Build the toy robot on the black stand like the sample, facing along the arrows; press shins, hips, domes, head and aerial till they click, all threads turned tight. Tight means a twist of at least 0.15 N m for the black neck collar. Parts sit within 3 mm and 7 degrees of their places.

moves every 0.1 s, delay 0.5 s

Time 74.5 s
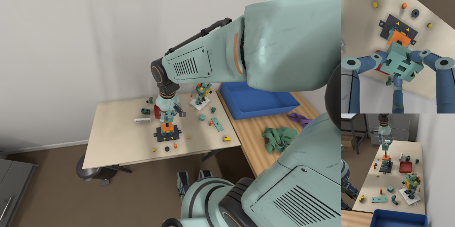C558 R496616322499600500401499484046t500471646i527516646m472516646e543507264

R500511500
R500507500
R500505500
R500504500
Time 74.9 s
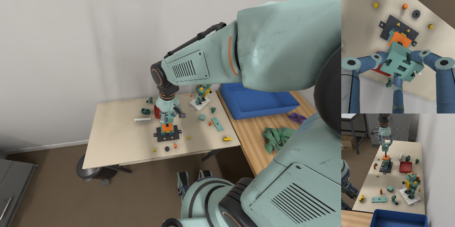C558 R496621322500600500401500483046t500471646i527516646m473516646e541508266

hold
hold
R500500500t500508497i485495495
hold
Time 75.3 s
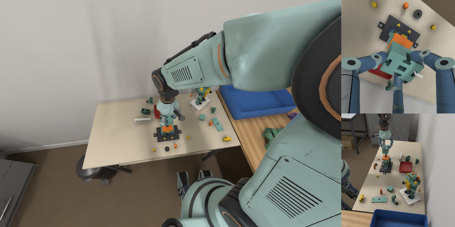C558 R496625322500600500401500483046t500471646i527516646m473516646e540509268

R500501500
R500506500
R500512500
R500517501
R500519501
R500517500
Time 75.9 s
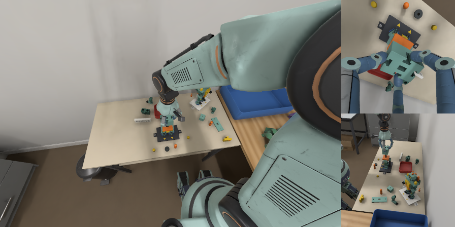C558 R496626322500600500401500483046t500471646i527516646m472516646e540509268

R500515501
R500511501
R499507500
R499503500
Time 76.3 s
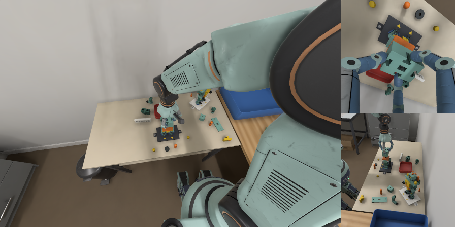C558 R496632322500600500401500483046t500471646i527516646m473516646e537511272

hold
hold
R500501501t500506498i488496496m512495496
Rt500502499i496499499m504498499
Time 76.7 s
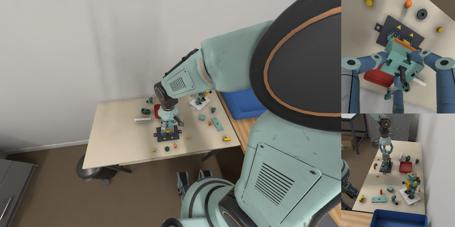C558 R496637322500600500401500483046t500471646i527516646m473516646e535512275

Rt500499500i501500500m499500500
Rt500497500i502502500m497502500
Rt500495500i504503500m496503500
Rt500491500i506504500m493504500
Ri506503500m495502500
Ri502501500
Rt500499501
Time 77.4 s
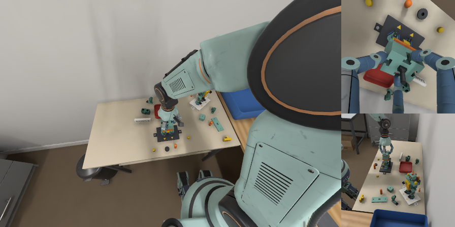C558 R496637322500600500401499483050t500469646i530517646m471517646e535512275

hold
hold
hold
hold
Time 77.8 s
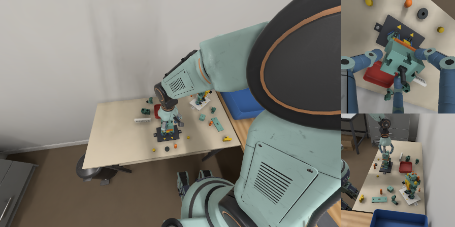C558 R496637322500600500401500483064t500461647i535520646m465520646e535512275

R500490500
R502480501m500500501
R509470504500502500500
R519468508500504500500
R531481514500506500500
R541499519500509500500
R544512521499509499500
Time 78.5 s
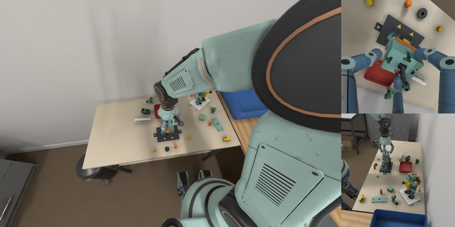C558 R496633322500600500401500483064t500461647i535520646m465520646e537511272

R544518521500509499500
R543520520500509499500
R543520520500509499500
R543521521501509499500
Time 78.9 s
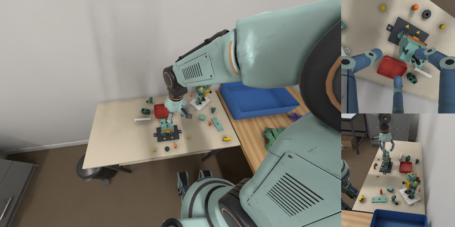C558 R511626330499600500400499495064t500461647i535520646m465520647e543508268

R543521521501509499500
R543520520500510499500
R543520520500510499500
R543521520501509499500
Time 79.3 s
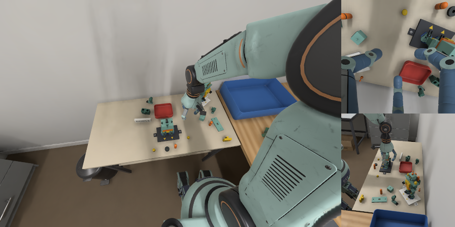C558 R530634339499600499400499508064t500461647i535520646m465520647e546511276

R544521521501509499500
R543520521501509499500
R543520520500509499500
R541519519500508499500
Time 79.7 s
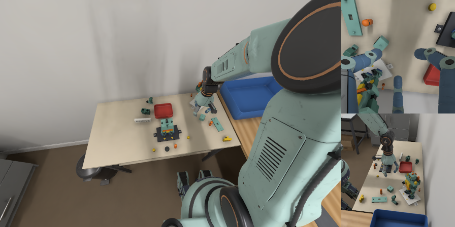C558 R549643348499600499403500523064t500461647i535520646m465520647e551517286

R536517517501508499500
R527513512501506499500
R517508508501504499500
R508503504
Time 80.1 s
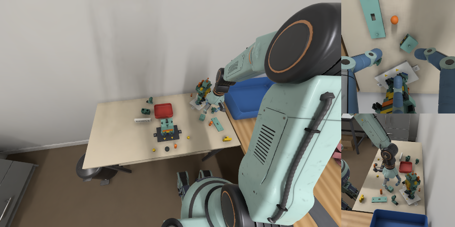C558 R568652357500600499406500535064t500461647i535520646m465520647e558524297

R502501501
R500500500500500500500
hold
hold
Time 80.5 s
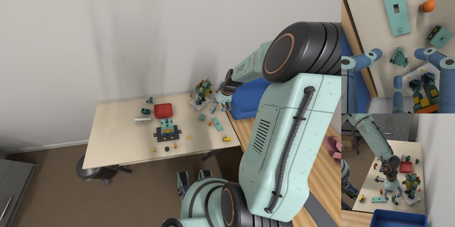C558 R577657361500600500409500542064t500461647i535520646m465520647e564531303

R499507500t500505500i495497501m505497500
R499513499i491495501
R500514499t500506500i495497500m505497500
R500511500t500505500i495497500m505497500
R500507500t500502499i497498499m503499499
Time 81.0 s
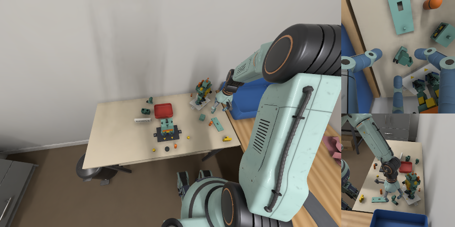C558 R578657362500600500410500543064t500461647i535520646m465520647e564531303

Rt500506498i491495497m508496497
Rt500503499i496498499m504498499
Rt500508498i492495497m509495497
Rt500508498i497498501m504498501
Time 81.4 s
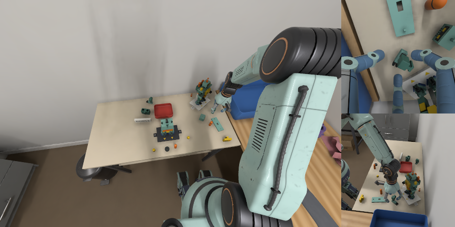C558 R578662362500600500410500543051t500466647i528516647m470517647e565534306

Ri497498501m504498501
Ri496498501m504498501
Ri496498501m503498501
Ri496498501m503498501
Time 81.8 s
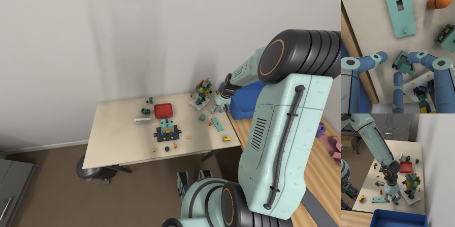C558 R578663362500600500410500543038t500472645i522513645m477514645e565534306

Ri496498501m504498501
hold
Ri496498500
Ri496498500m504499500
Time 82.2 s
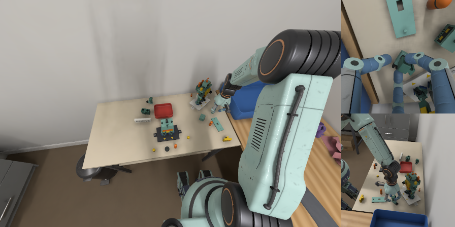C558 R578663362500600500410500543025t500479643i517510646m482510646e565534306

Ri496499500m504499500
Ri495500500
Ri495501500
hold
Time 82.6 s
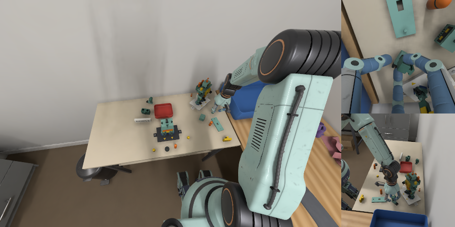C558 R578663362500600500410500543023t500479643i516508648m483509648e565534306

R500499500
R496493499500502500500
R491486496500507500500
R480481491500515500500
R469479487500522500500
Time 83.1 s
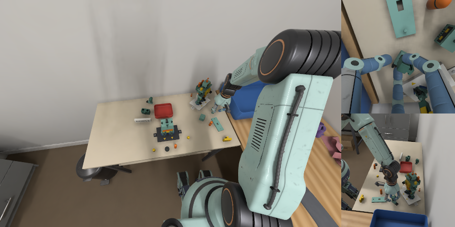C558 R578663362500600500410500543022t500479643i515508650m484509649e565534306

R462478485499527500500
R460477483499530500500
R458476483500531501500
R458476483500531501500
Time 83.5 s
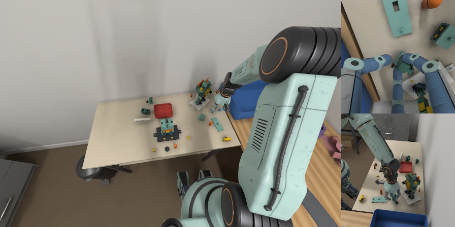C558 R575659360500600500413500549023t500479643i516509650m483509649e562530302

R458476483499531501500
R459476483499531500500
R458476483500531500500
R458476483500531501500
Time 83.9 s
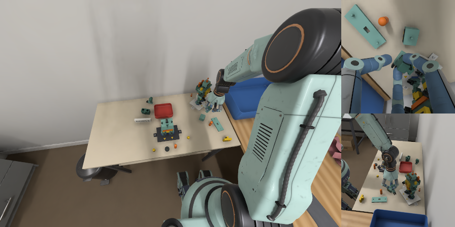C558 R556647352501600500445500584023t500479643i516509650m483509649e554521292

R459477483500531501500
R458476483499531501500
R458476483499530501500
R458476483500531501500
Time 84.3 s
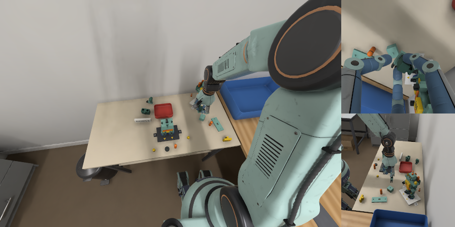C558 R540638345501600500484500599023t500479643i516509650m483509649e548514281

R458476483500531501500
R458476483499532501500
R458476483499531501500
R458476483500531501500
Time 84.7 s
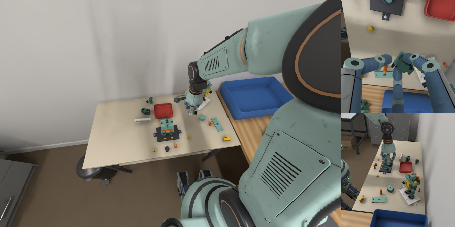C558 R522628338501600500530500595023t500479643i516509650m483509649e545510272

R457479483500532501500
R457486483499532501500
R462506485499528500500
R471526489499522500500
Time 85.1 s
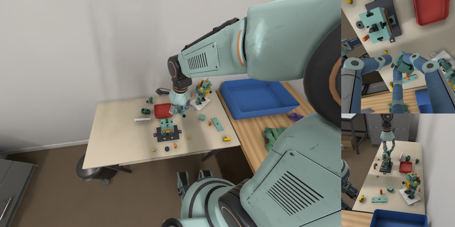C558 R504617330501600500570499571023t500479643i516509650m483509649e543508266

R483538494500513501500
R494540498500505501500
R500531499
R501519500
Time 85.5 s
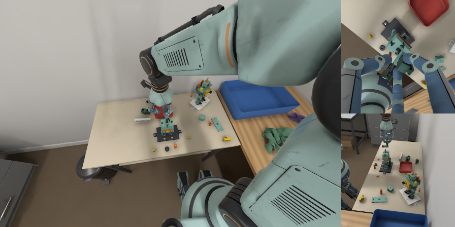C558 R486610322501600500595499532023t500479643i516509650m483509649e538508266

R500509500
R500503500
hold
hold
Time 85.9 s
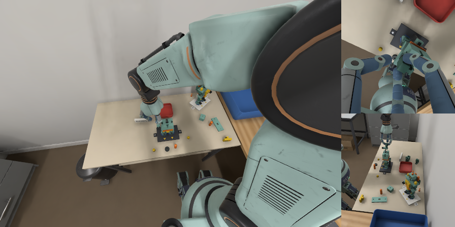C558 R480625319501600499599499516023t500479643i516509650m483509649e531512272

R503500500502497501500
R506501499503495502500
R505501499502496502500
hold
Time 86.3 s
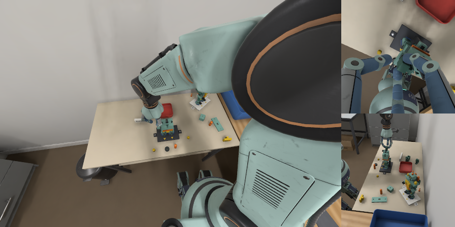C558 R480629319500600500599500516023t500479643i516509650m483509649e531513273

R500502501
R499503500
R500504500
R500504500
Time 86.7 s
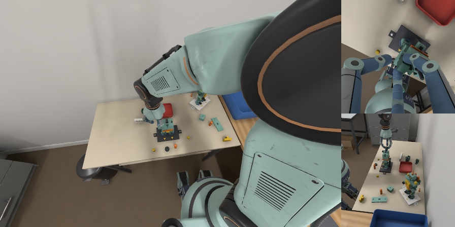C558 R481629319498600502598501521023t500479643i516509650m483509649e532512272

R500504500
R500503500
R500502500
hold
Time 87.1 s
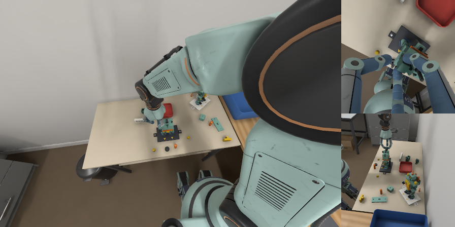C558 R481630319498600502598502521023t500479643i516509650m483509649e532512272

hold
hold
R500506500
R500512500
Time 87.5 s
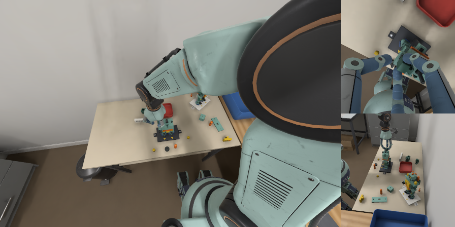C558 R481632319498600502598502521023t500479643i516509650m483509649e532512273

R500512500
R500508500
R500504500
hold
hold
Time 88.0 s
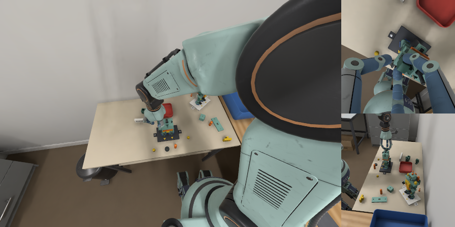C558 R481634319498600502598502521023t500479643i516509650m483509649e530513274

Ri498500499m502500499
R499501500i500499500m501500500
R498501500t500498500i502501500m498501500
R497500500t500495501i504502500m496502500
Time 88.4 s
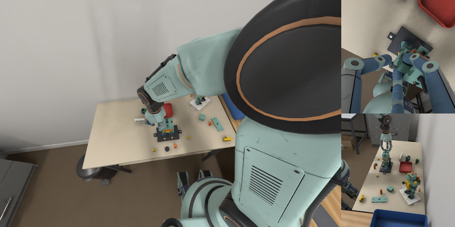C558 R481637319498600502598501521023t500479643i515509650m483508649e530514275

R498500500t500494501i508505498m491505498
Rt500496502i508505497m494504498
Rt500500502i504503498m498503499
Ri501501499m501501500
R500498500i499499499m502500499
R500491500
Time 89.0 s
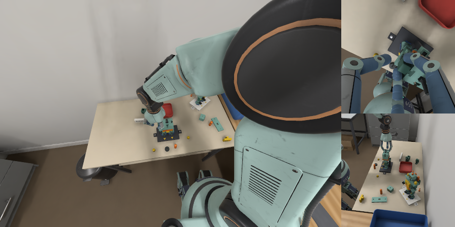C558 R480637319498600502598501521031t500475644i519511650m479511649e529514275

R499483501
R496477511500499500500
R493478522500498500500
R490495534499497499500
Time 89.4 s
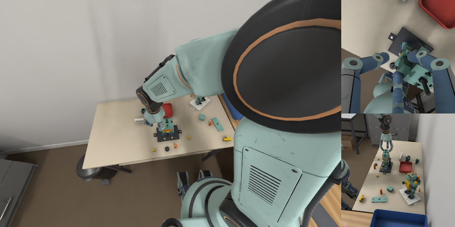C558 R480637319498600502598502521037t500475646i523514647m477513648e529514275

R487514541499495499500
R486524544500493499500
R486525543500491500500
R487524544500486500500
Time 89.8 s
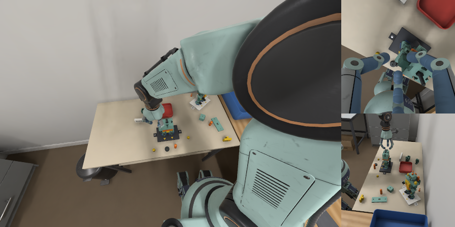C558 R479629323498600503598502522035t500475646i522513647m478513646e531513274

R487524544501481500500
R486525544501476500500
R486524543501472500500
R486525543501467500500
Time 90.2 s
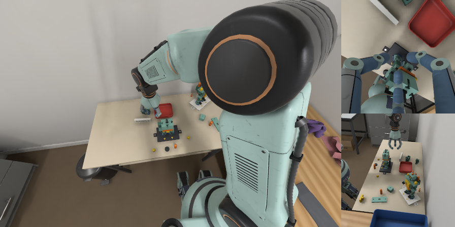C558 R474634340499600501595500530035t500475646i522513647m478513646e522524288

R487524541501465500500
R489520536501468500500
R491517530501473500500
R493512521501481500500
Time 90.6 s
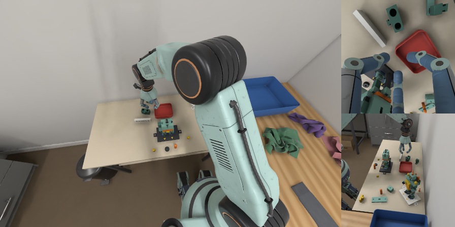C558 R466646361500600500578500562035t500475646i522513647m478513646e514541301

R496507513501489500500
R498503506500495500500
hold
hold
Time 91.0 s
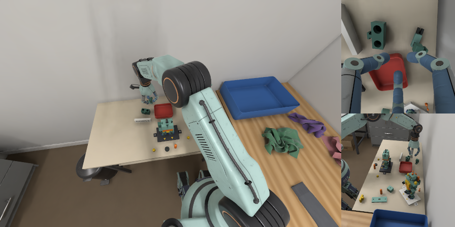C558 R462655375500600499545500589035t500475646i522513647m478513646e508560311

hold
R500506499t500501500i496498499m503498499
R500513499t500505498i492496497m507496497
R500514500t500501500i497498499m503498499
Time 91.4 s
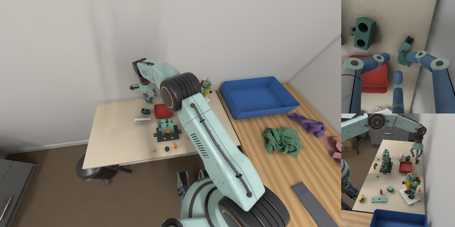C558 R460657380501600499531500595035t500475646i522513647m478513646e507567313

R500511500t500498501i502501501m498501501
R500507500
hold
R500500500
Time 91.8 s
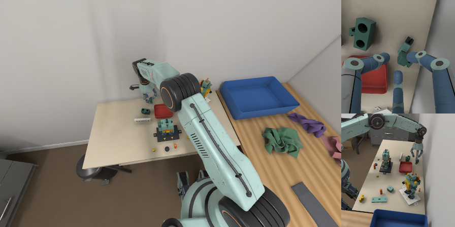C558 R460660380501600500531500595030t500477646i519511646m480511645e507567313

hold
Ri496498501m504498501
hold
hold
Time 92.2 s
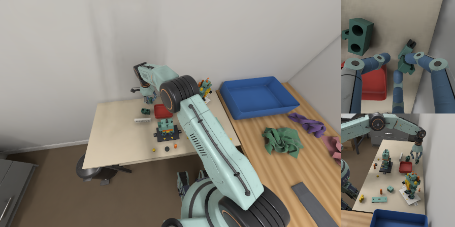C558 R460663380501600500531500595033t500475647i521512646m479512646e507569314

Ri496498501m504498501
Ri496498500m504498500
Ri496498500m504498500
Ri496498500m504498500
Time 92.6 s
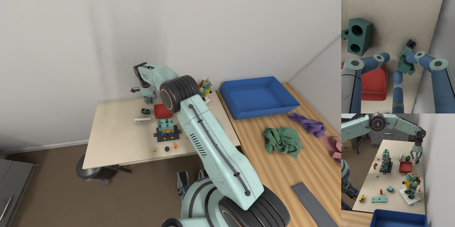C558 R460663380501600500531500595032t500475647i520511647m480511647e507569314

hold
Ri496499500m504499500
Ri495500500m505500500
Ri494500499
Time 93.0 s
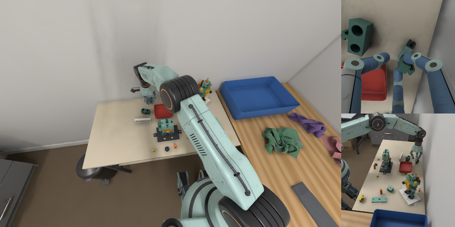C558 R460663380501600500531500595027t500475647i517509648m483509648e507569314

Ri494500499m506500499
hold
R500500499
R501491498500499500500
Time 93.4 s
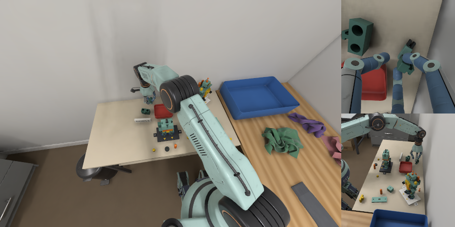C558 R460663380501600500531500595026t500475647i516508650m484509650e507569314

R504481495500495500500
R511474487500486500500
R519470478500477500500
R525468471500470500500
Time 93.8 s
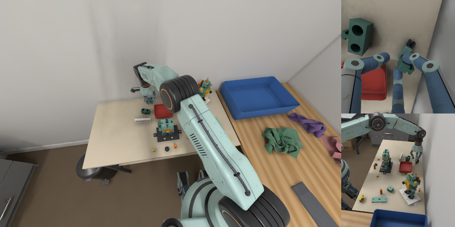C558 R460663380501600500531500595026t500475647i516509650m484509650e507569314

R527468467500467500500
R528467466499466499500
R528468466499465499500
R527469467499466499500
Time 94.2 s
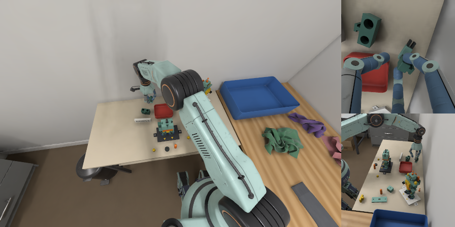C558 R464654376500600500517500599026t500475647i516509651m484509650e511554309

R528468466499466499500
R528467466499465499500
R527468467499465499500
R528468467499465498500
